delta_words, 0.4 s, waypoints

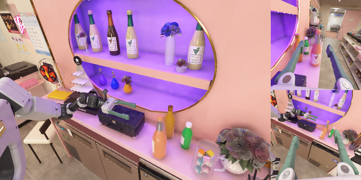R -186 430 100, 21 21 96, 92 -38 -12, 124. L -68 562 648, 92 4 -39, -40 8 -92, 80. Camera 843, -4 55 84, 100 7 0

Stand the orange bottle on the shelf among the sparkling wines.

R right 0 tipaway 0 L right 128 down 20 near 76 tipnear 5 ccw 4 tipleft 1
